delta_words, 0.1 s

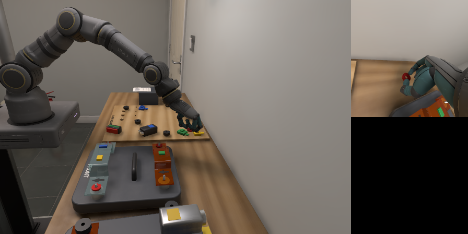R 64 318 616, 12 98 16, 80 0 -60, 8, tips 15 24 90, 15 52 92, 6 37 57. Base. Camera 424, 2 40 92, 100 -5 0

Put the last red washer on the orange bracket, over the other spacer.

R left 32 near 77 ccw 6 close 4t500502499i501496499m500500500
